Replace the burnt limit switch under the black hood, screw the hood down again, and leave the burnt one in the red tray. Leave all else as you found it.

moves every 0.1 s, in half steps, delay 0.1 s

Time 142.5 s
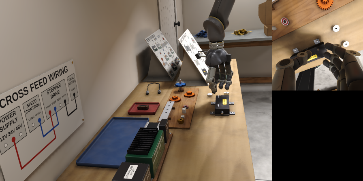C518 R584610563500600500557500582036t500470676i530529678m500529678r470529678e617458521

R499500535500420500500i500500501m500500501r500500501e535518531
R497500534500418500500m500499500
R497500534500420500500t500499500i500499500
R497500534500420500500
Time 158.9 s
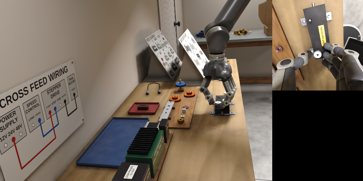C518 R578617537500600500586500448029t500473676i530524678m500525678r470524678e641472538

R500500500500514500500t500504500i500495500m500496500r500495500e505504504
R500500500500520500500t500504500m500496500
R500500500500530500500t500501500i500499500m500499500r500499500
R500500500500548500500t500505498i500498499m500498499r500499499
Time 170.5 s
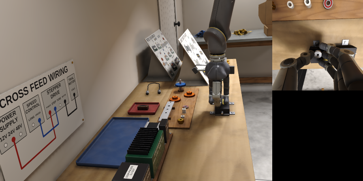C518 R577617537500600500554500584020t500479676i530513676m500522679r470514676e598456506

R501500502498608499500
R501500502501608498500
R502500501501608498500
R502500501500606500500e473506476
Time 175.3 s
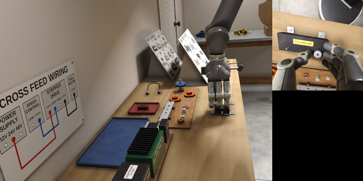C518 R577617537500600500502500400032t500471676i530526678m500527678r470526678e628463530

R500500500500402500500e533520524
R500500500500402500500e544528529
R502502501500402500500e560544537
R500500500500426500500e555542534
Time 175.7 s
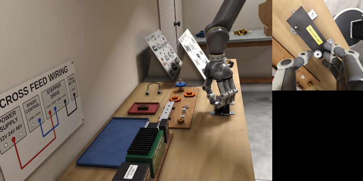C518 R578617537500600500571500429032t500471676i530526678m500527678r470526678e638470536

R500500500500466500500
R498500499500492500500
hold
hold
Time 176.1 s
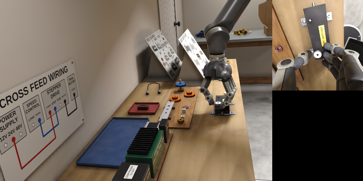C518 R577617537500600500586500449032t500471676i530526678m500527678r470526678e641473538

R502500501500504500500t500506500i500496500m500495500r500496501
R500500500500506500500
R500500500500508500500t500506500i500496500m500495500r500496500
R500500500500512500500t500505500i500496500m500499500r500494500
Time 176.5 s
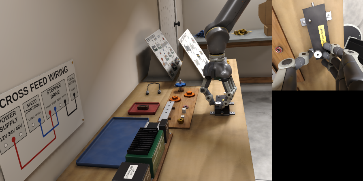C518 R577617537500600500584500446025t500476676i530523678m500523678r470523678e641472538

R500500500500520500500t500501500i500496501
R500500500500530500500t500503499i500499500m500498500r500499500
R501500498500548500500t500507497i500499499m500495499r500499499e502500501
R501500498500568500500t500512496i500497498m500493498r500497498
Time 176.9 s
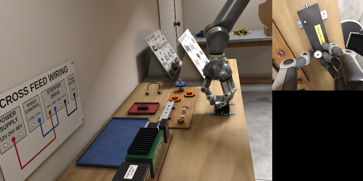C518 R577617537500600500572500431023t500477676i530520678m500523679r470519678e641472538

R502500499500584500500t500512495m500493497e463472477
R502500499500596500500t500512496i500497499m500492498r500496499e426448452
R501500496500602500500e419448446
R501498498500604500500m500491498
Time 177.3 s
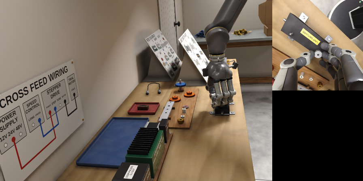C518 R577618537500600500514500401020t500479675i530517676m500523678r470515676e629464530

R501498498500604500500i500499500
R501500498500606500500
R499500498500608500500
R499498498500608500500m500490497
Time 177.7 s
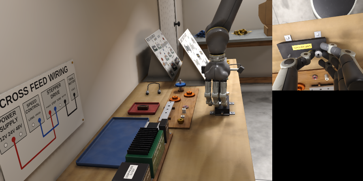C518 R578617537500600500438500422020t500480676i530516676m500523679r470514676e621460525

R499498498500608500500t500510496
R497500497500608500500
R496500499500608500500
R496498499500606500500
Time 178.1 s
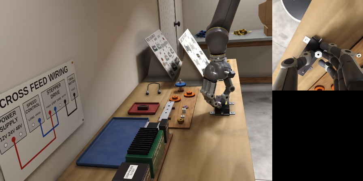C518 R578618537500600500400500493020t500479676i530516676m500523679r470514676e614458520

R496498501500606500500
R496500501500608500500
R496498501500608500500
R497498503502608501500
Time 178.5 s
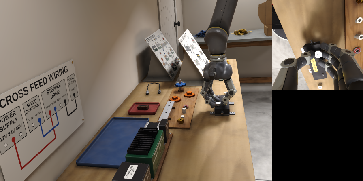C518 R578617537500600499428500569020t500479676i530516676m500523679r470514676e608457515

R497500503502608501500
R497498503500608500500
R499498504500606500500
R499500504500606500500
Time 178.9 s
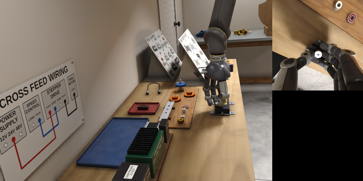C518 R578617536500600500502500600020t500479676i530516676m500523679r470514676e601456509

R499498504500608500500
R501498504500608500500
R501500504502608499500
R501500504502608499500
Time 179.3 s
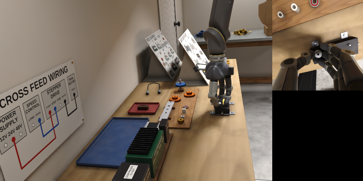C518 R577617537500600500575500567020t500479676i530516676m500522679r470514676e594457504

R501498502500608500500e473504476
R503498503500608500500
R503500503500608500500
R504500501500608500500
